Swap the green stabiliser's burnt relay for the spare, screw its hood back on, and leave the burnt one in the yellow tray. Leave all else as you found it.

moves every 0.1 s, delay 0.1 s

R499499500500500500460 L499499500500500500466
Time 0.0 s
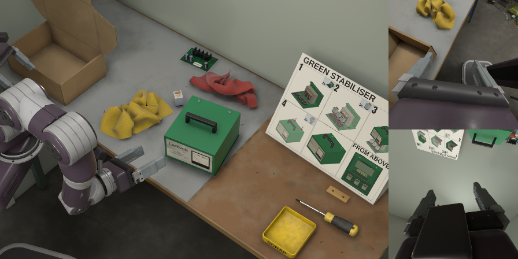C549 R469797492578507562441542569094e432725447 L361824590565573478462506408094e314718580

R498506505497497502500 L498498500504504499500
R498517512493493505500 L497495501509510498500
R496533520487488510500 L496491502515516497500
R493548525480482514500 L496488503520521497500
R491555523475479516500 L496487503522523496500
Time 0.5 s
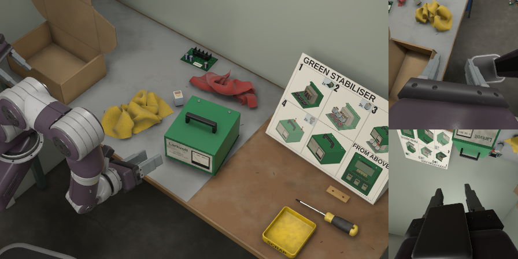C549 R468808499566525570427543553054e435725450 L360821591564574479446524419060e313716578

R489555517473480516500 L496487502521524496500
R489553509470481514500 L495487503521525497500
R490549501468481513500 L495488503522525497500
R494543493467482511500 L495487503522525497500
R498537487466483509500 L495487502521525497500
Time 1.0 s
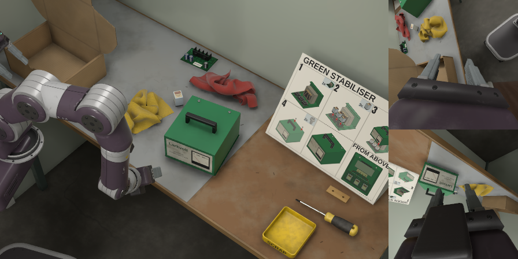C549 R463837504527575561406534499054e446725466 L358815593560578483422554468060e311710572

R504528482465485506500 L496487502520525497500
R510519479463486504500 L496487503520526498500
R517508479462487501500 L495487503520526498500
R523498480463488498500 L495487503520526498500
R522489493466488498500 L495487502520526498500
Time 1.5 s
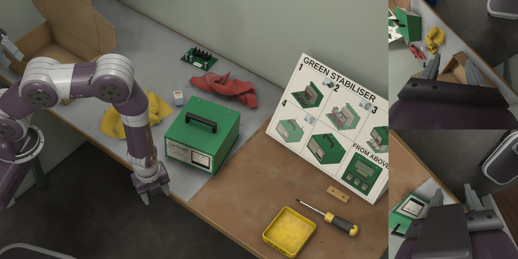C549 R468849495509599511409513460054e450724489 L357809594557581485423559524060e309705567

R518481511471488499500 L495487501519526498500
R508481528479488503500 L495487502519527499500
R492487543489489509500 L495487503520527499500
R479492550497489514500 L496487502519526499500
R472494552502490515500 L495487502518527499500
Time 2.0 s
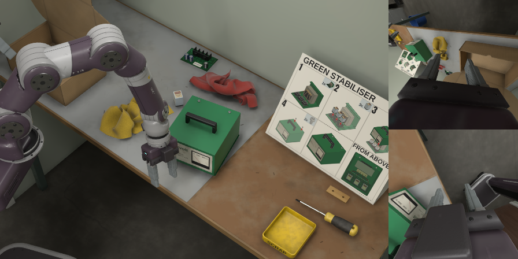C549 R473842507506595469423484438054e445723514 L354801596553584488456539581060e307701561

R468495552505491515500 L494487501518527499500
R466495551508491515500 L494487501518527500500
R466494551510491515500 L495486502518527500500
R466493551512491515500 L496486502518528500500
R467492550513492514500 L496489502515524500500
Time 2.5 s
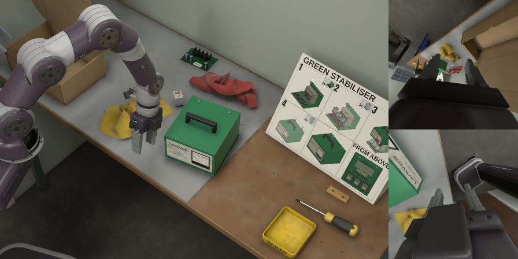C549 R458839532486596476440473424054e440721530 L352795597549586491501510599060e305697555

R466491551514492513500 L497491501512519500500
R465490550515491512500 L497494500507511500500
R465488549516491512500 L498498499503504500500
R465486549517492512500
R466484548518492511500 L499499499
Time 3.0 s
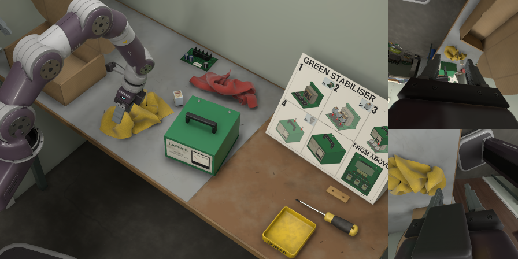C549 R437834563464593498462483409054e433720539 L351791598547588493530491595060e304696552

R470485542516493510500
R478487531513495507500
R487492518509497504500
R495496506
hold
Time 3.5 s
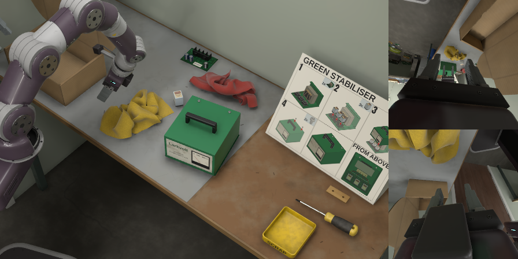C549 R425828580452587513474500403054e428720544 L351791598547588493530491595060e304696552

hold
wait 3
R499499499 L498499499
hold
hold
L499499499
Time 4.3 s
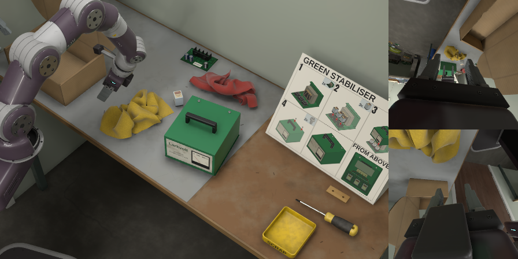C549 R425828580452587514473500404054e428720543 L351791598547588493530491595060e304696552

R499496499 L499496499
R499489499e501490501 L499489499e501490502
R499481499e501482502 L499481499e501481503
R499476499e501478501 L499476499e501477502
R499475499e500478500 L499476498e500478500
R499476499e500479500 L499477498e500478501
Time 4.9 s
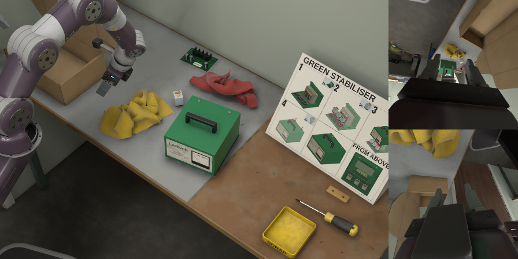C549 R425820580452587514473500404054e428712543 L351784598547588493530491595060e304689552

R499482499e501483502 L499482499e501481503
R499490500e502491502 L499490500e501489503
hold
hold
hold
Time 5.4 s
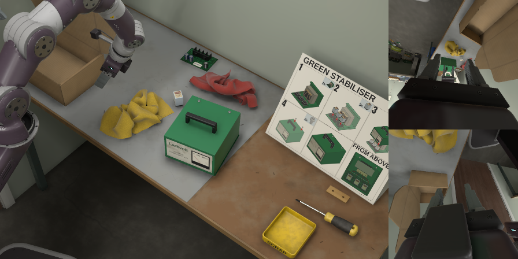C549 R425813580452587514473500404054e428705544 L351776598547588493530491595060e304681553

hold
hold
R499499499 B500498499
B501493497
B502486495
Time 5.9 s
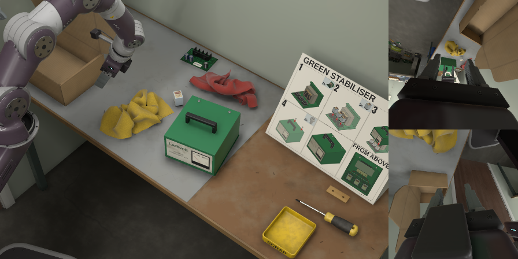C549 R425813580452587514473500404054e428705543 L351776598547588493530491595060e305681552

B503480493
B504474491
B504467489
B505461486
B506456484
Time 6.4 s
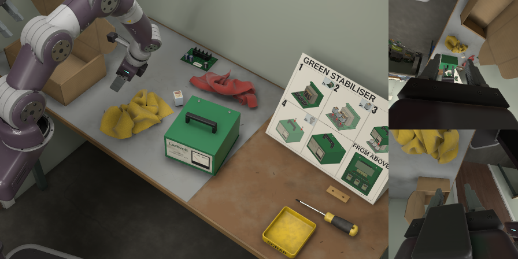C549 R440813575453587515470500405054e442705538 L366776596547588492533491594060e319681551

B506452483
B507447481
B507442480
L501499498 B507439479
B508436477
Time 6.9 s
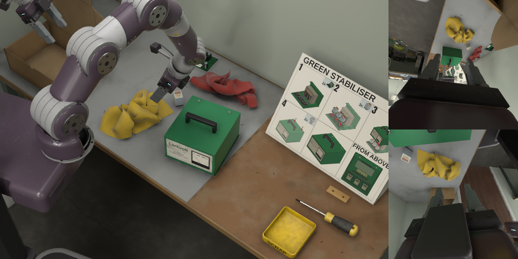C549 R473813563454587518464500407054e472705525 L401776588547588488539491592060e350681546

B508434476
B508432476
B508432476
B509431475
B509432475
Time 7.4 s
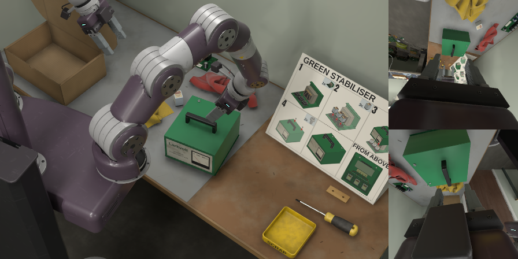C549 R515813542456587522455500410054e511705505 L445776573545588484547491588060e391681537

B508432476
B508433477
B508435477
B508437478
B507442479
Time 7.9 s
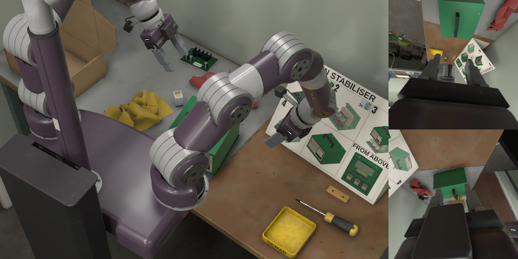C549 R556813517458587526447500415054e548705481 L489776555543588480555491583060e431681524

B507446480
B506450482
B506454484
B505459486
B505465488
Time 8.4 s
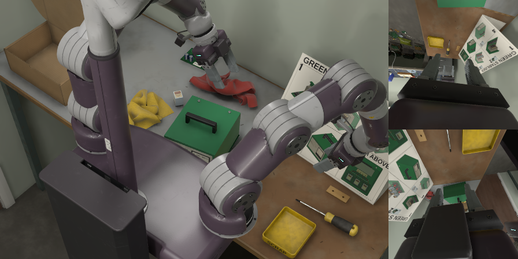C549 R586813495460587529441500419054e575705460 L522776537542588477561491579060e462681511

B504471489
B503477491
B502483494
B501490497
hold
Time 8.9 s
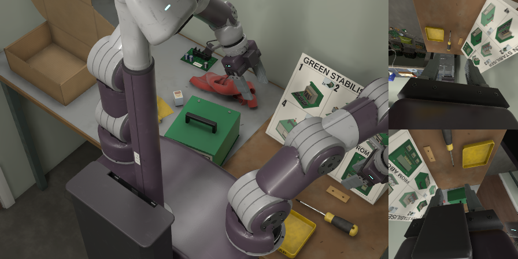C549 R601813483461587531438500421054e588704448 L539776527541588476564491576060e477681503

hold
hold
hold
hold
hold
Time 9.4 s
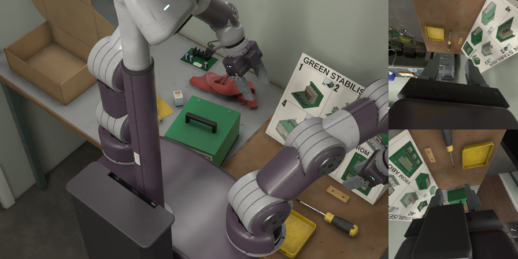C549 R601813482461587531438500421054e589705447 L539776527541588475564491576060e478681503

hold
hold
R498501500
R498510500
R499521500
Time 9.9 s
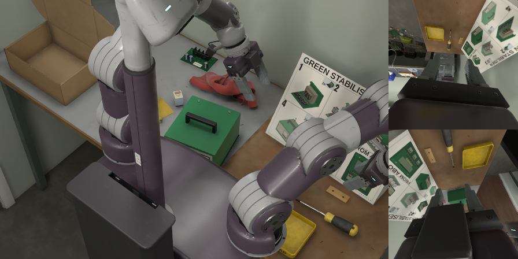C549 R601813482461587531438500421054e589705447 L539776527541588475564491576060e478681503

R499532500
R499540500
R499544500
R499545500
R499544500
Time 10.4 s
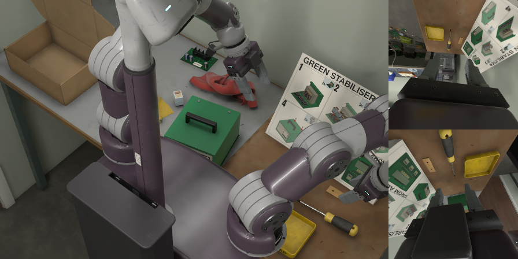C549 R601829482460587531438500421054e595720450 L539776527541588475564491576060e478681503

R499541500
R499533500
R499524500
R499512500
hold
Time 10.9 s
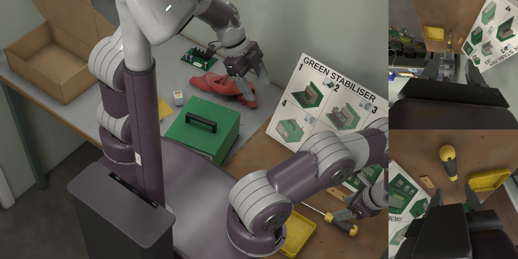C549 R601851483460586531438500421054e598739452 L539776527541588475564491576060e478681503

hold
hold
R495507501
R490515504500499500500
R487520507
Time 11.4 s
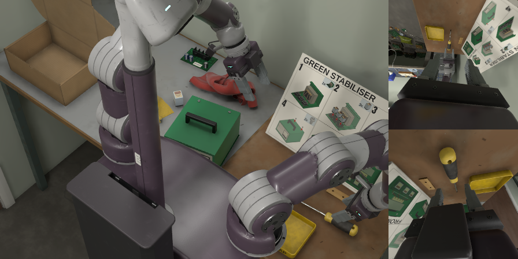C549 R600854483461587531438500421054e597741452 L539776527541588475564491576060e478681503

R487522508
R489521507
R491517505
R492513503
R494508503
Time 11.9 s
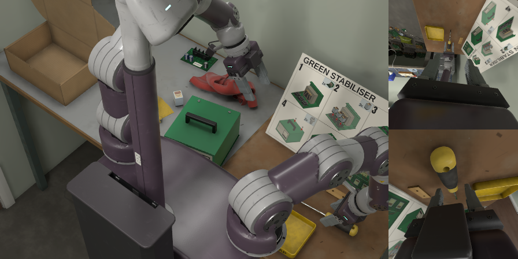C549 R594866487460587530439500421054e595751456 L539776527541588475564491576060e478681503

R497504502
hold
hold
hold
R499499499500500500460
R500499499500500500460
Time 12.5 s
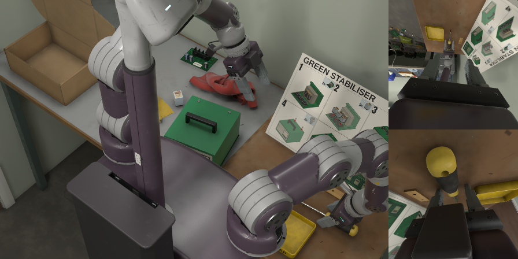C549 R593869488461587531439500421054e594754457 L539776527541588475564491576060e478681503

R500499499500500500460
R499499499500500500490
R499499499500500500490
R499499499500500500490
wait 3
R499485500
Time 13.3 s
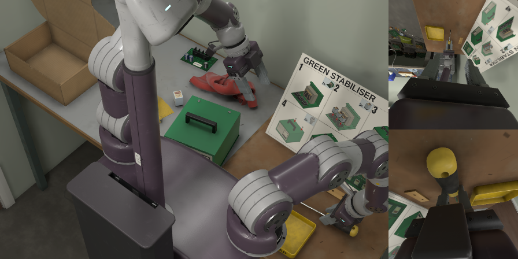C549 R593869487460587531439500421026e594754456 L539776527541588475564491576060e478681503

R498471501501498499500 L497499500
R493464504505489496500
R487463508509480493500
R484468511512474491500
R483475512513472490500
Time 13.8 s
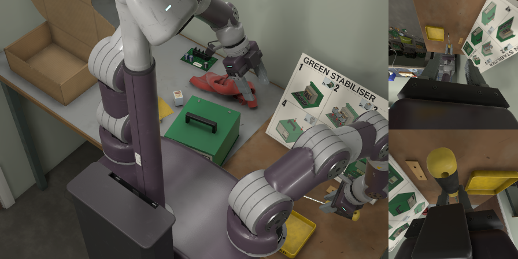C549 R591855489462587531452510413026e593739458 L539776527541588475564491576060e478681503

R484478512513472489500
R484479512513471489500
R483479511513471489500
R483478511513472490500
R483478511512472490500
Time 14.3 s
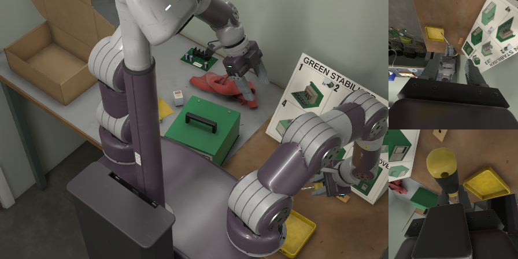C549 R582842496463587532514539409026e585727462 L539776527541588475564491576060e478681503

R483479511512471489500
R483479511513471489500
R483479512513472489500
R483478512512472489500
R484479511512472489500
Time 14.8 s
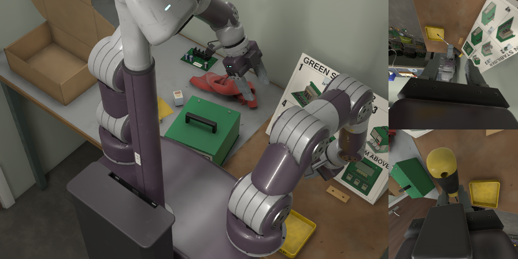C549 R573830503465587533566549442026e575717464 L539776527541588475564491576060e478681503

R484479511512472488500
R484479511512472488500
R483478511512471489500
R483479511512471489500e485486500
R484479511511472488500e485486499
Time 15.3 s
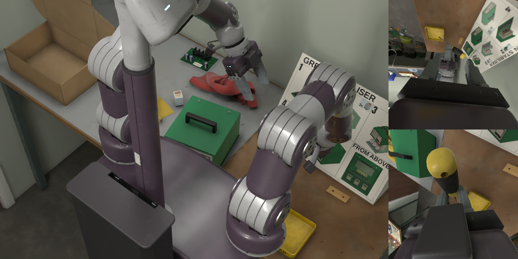C549 R565820509466587534592539492026e565708463 L539776527541588475564491576060e478681503

R484479511511472488500e483487498
R484479511511472488500e484487497
R484478511512472488500
R484478511512472488500
R484480510511473489500
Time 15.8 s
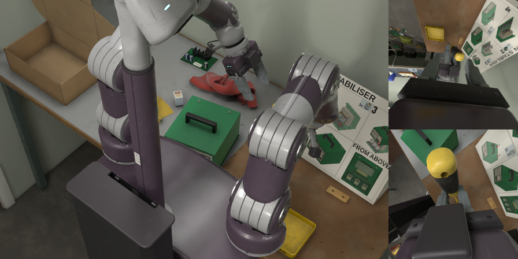C549 R556808516468588536584509553026e555701462 L539776527541588475564491576060e478681503

R487483508508477491500
R491487506506484493500
R495493503504492496500
hold
hold
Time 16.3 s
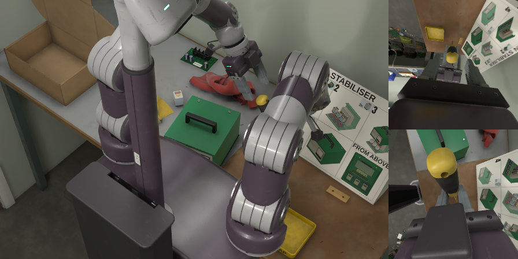C549 R551802520469588536564491576026e549697460 L539776527541588475564491576060e478681503

R500499499
hold
hold
L500499498
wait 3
L504509496500500499500
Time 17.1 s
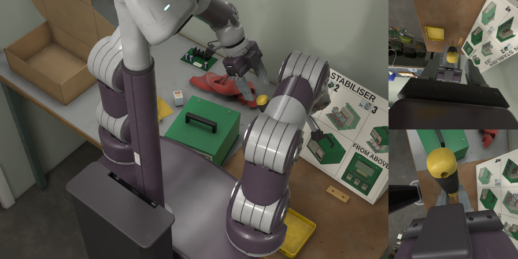C549 R551802520469588537564491576026e549697460 L539776527541588475564491576060e478681503

L508518494
L511522493
L512523493
L511523492
L509521493
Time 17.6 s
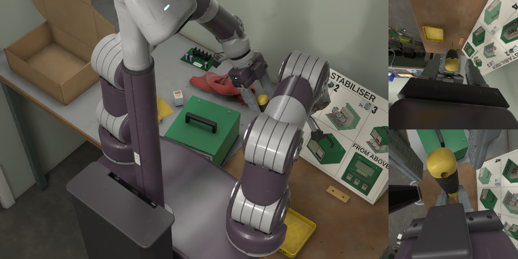C549 R551802520469588537564491576026e549697460 L544785524541588475564491576060e484685505

L507516494
L504511495
L502505497
hold
hold
